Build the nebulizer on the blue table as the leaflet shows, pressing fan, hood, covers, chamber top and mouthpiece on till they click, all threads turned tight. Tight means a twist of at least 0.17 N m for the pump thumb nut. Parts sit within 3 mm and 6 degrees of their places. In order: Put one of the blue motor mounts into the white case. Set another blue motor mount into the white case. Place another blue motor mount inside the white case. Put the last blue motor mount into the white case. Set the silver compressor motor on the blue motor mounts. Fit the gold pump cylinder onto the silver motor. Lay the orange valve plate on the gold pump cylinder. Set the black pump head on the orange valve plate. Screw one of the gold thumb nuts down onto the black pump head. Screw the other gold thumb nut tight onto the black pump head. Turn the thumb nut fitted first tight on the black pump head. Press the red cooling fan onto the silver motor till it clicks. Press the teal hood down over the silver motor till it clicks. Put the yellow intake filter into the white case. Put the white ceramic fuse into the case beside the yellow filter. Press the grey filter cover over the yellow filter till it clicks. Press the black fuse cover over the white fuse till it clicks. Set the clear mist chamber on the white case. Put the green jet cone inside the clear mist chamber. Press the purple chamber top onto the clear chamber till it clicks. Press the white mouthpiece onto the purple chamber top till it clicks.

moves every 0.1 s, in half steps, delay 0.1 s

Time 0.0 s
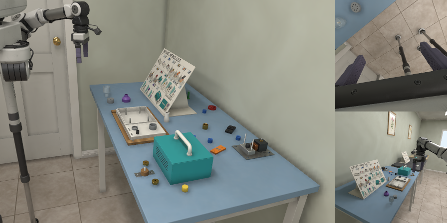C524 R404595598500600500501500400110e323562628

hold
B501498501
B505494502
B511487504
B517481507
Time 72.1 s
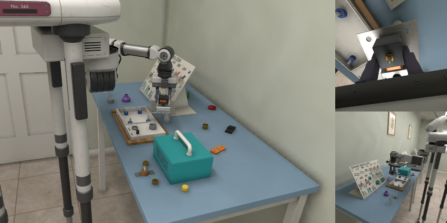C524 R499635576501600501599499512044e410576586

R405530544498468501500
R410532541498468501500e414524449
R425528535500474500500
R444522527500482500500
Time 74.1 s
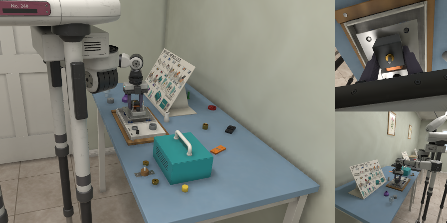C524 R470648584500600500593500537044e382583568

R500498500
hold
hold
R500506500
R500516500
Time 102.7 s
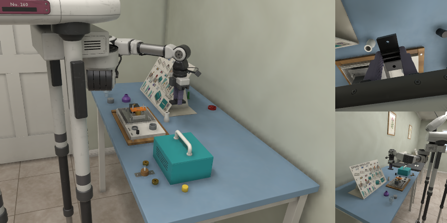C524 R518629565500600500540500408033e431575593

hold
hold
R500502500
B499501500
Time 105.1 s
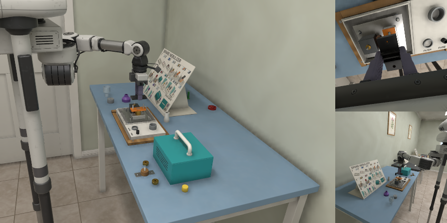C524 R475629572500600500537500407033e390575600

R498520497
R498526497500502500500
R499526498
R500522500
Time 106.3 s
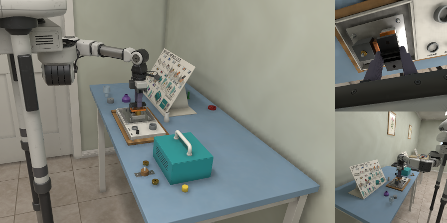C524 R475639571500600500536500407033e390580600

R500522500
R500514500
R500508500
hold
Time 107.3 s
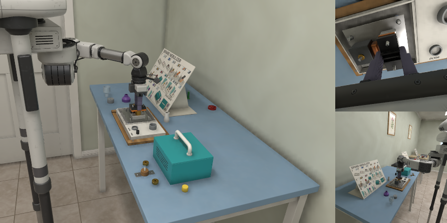C524 R475642571500600500536500407040e390581600

hold
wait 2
R500482500
R500462496500496500500
R500440475500474500500
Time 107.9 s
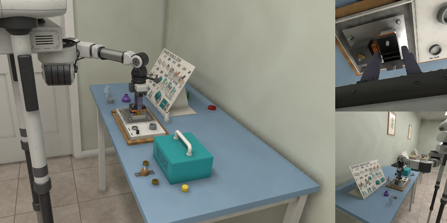C524 R475640571500600500537500407041e390579600

R501432449500452500500
R503446423500436500500
R503470402500430500500
R503488391498428501500
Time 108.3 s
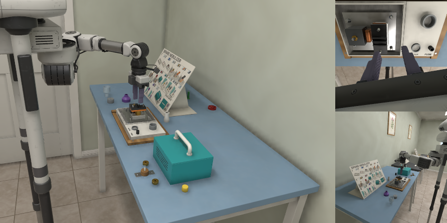C524 R476628559500600500567500426041e398571600

R504496388497428499500
R502500389499426498500
R502500389499426498503
R504500388499428498500
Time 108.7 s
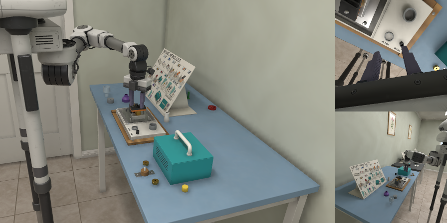C524 R476627536500600501596500470041e415563599

R508502388497428499500
R511502388498426501500
R516500388497426499500e621468446
R521500390497426499500e624496440
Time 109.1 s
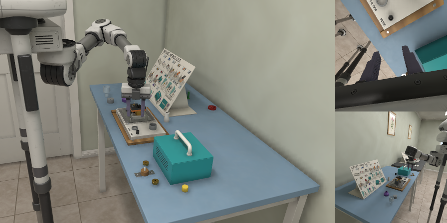C524 R478627513500600501597500523044e440554590

R524500391497428499500e619500434
R529504392499428498500e614494421
R533510395499426498500e609512416
R536524400500426500500e599522415
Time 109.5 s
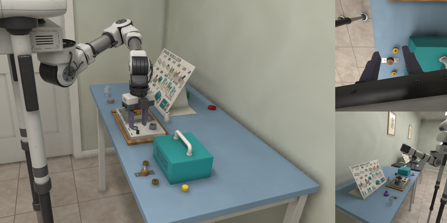C524 R484627490500600500573500569044e465554574

R540538407498426501500
R544552414499428498500
R546562422499428498500
R546570431499428498500
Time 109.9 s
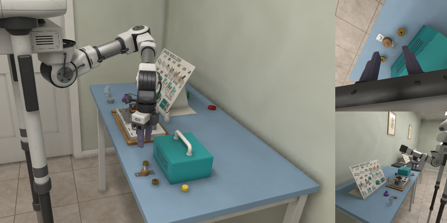C524 R492636471499600501528500596044e482558555

R546574438499430498500
R538564449499442498500
R530548463499458498500
R519526480499478498500
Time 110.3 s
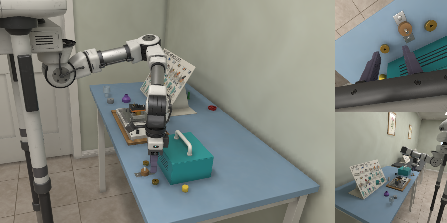C524 R501650458499600501483499598044e490565542

R508510493499492498500
hold
hold
R497518499
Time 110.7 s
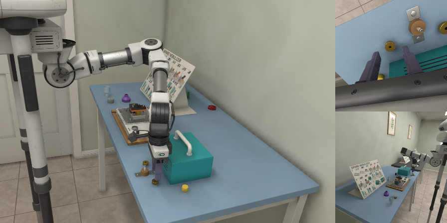C524 R502653457500600500476500597044e490566541

R496534497
R496538497
R499530498
R500516500
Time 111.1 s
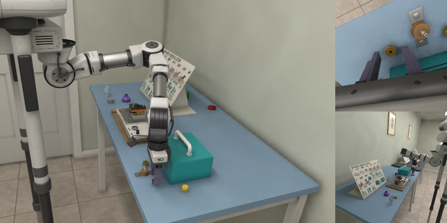C524 R502659456500600500476500597044e491569540

hold
R500500500
R500500500500500500460
R500500500500500500460
R500500500500500500460
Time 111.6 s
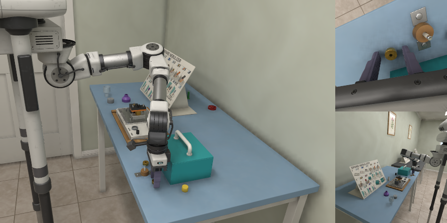C524 R502660456500600500476500597044e491570540

hold
R500500500500500500466
hold
hold
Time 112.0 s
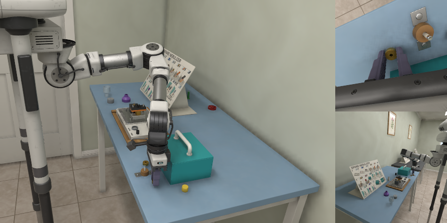C524 R502660456500600500476500597021e491570540

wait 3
R500492500
R500480504500498500500
R497456520500486500500
R494432538500470500500
R490420556500458500500
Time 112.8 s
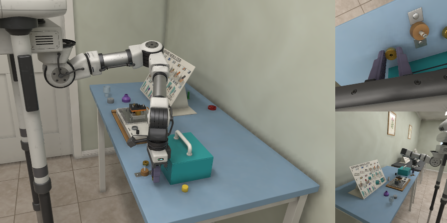C524 R501654459500600500470500595021e488564545

R488418569500452500500
R486424578500450500500
R485432584499450503500e439478584
R484446591499448503500e436504591
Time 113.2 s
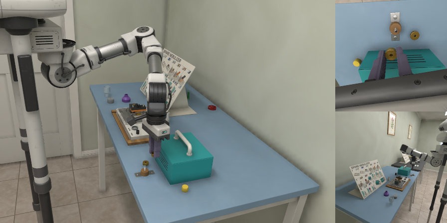C524 R499637474501600500439501579021e476554561

R484458598501448502500e427498586
R484472603500450500500
R481484606500450500500
R482494608501450502500e405494571
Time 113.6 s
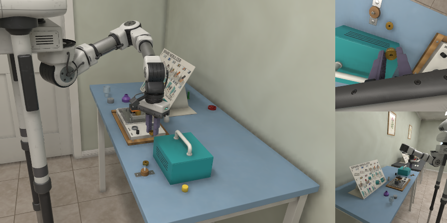C524 R495629494501600499414501551021e459552579

R483498610501450502500e406526570
R483500610501448502500e403534565
R481502609500448500500
R482500608502450499500
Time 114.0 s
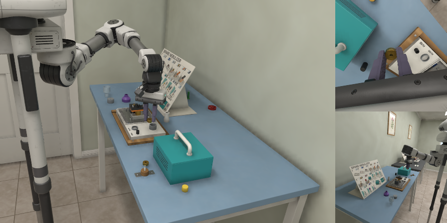C524 R491628518500600499401500516021e437557592

R482500608503450501500
R482500608501450502500
R482500608500450500500
R482500608500450500500e410504511
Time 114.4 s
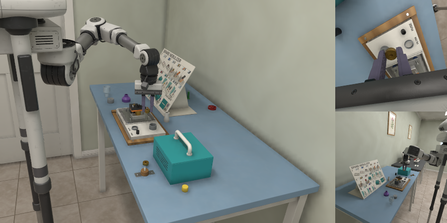C524 R487628540500600500402500479021e416556597

R481502609500450500500e418504505
R482504608500448500500e425502501
R483508605503450501500e436502499
R486516586503460501500
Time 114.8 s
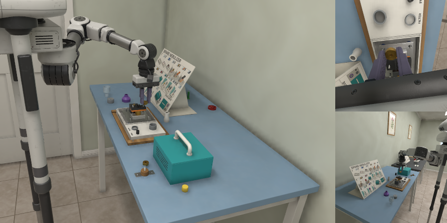C524 R483629563500600499417500445021e400557597

R490520560500472500500
R496516530500486500500
R499506510
hold
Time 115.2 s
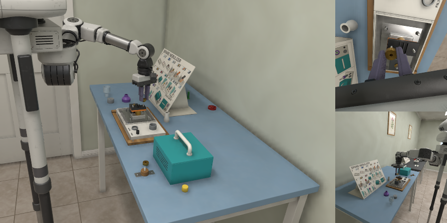C524 R482632574500600499428500431021e396558597

hold
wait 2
R502500499
hold
R502500499
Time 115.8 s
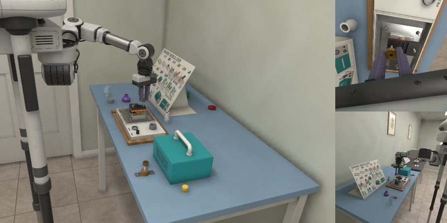C524 R482632574500600500427500431021e396558597

hold
hold
R497502499500498500500
R497506499500496500500
R497512499
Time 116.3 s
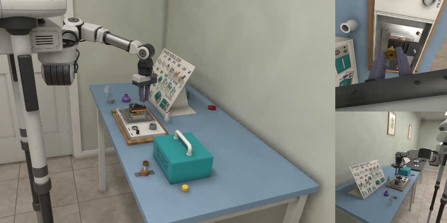C524 R482633574500600500428500431021e396558597

R500514500
R500516500
R500516500
R500510500
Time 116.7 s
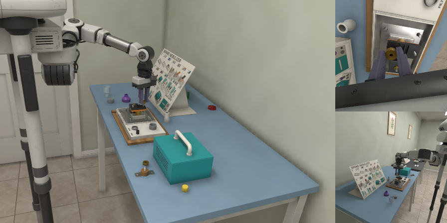C524 R481636574500600500429500430021e397560598

hold
hold
R500504500
R500508500500506500500
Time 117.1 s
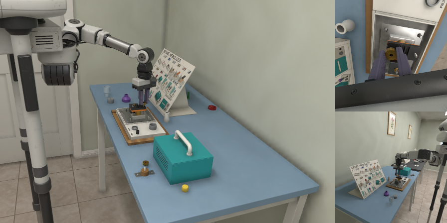C524 R481637574500600500429500430021e397560598

R500506500500544500500
R500504500500584500500
R500504500500604500500
R500504500500608500500
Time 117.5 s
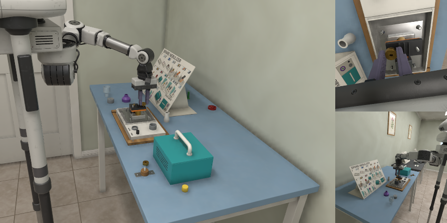C524 R481637573500600500404500472021e397562598

R498504501500608500500
R499504503500610500500e496524505
R501504502500610500500
R501504502500608500500
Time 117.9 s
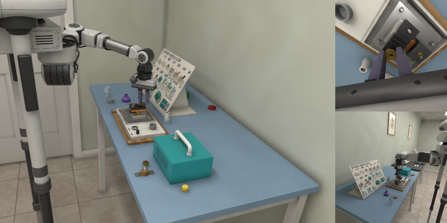C524 R481637574500600500412500548021e396566599

R501504502500608500500
R501504502500610500500
R501504502500610500500
R501504502500608500500
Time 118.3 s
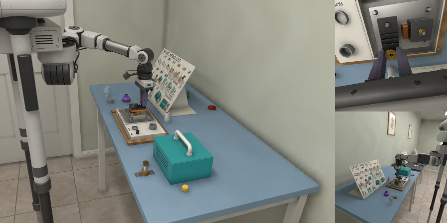C524 R481637574500600500472500596021e396568600

R501504502500608500500e501518502
R501504502500610500500
R501504502500610500500
R501504502500610500500
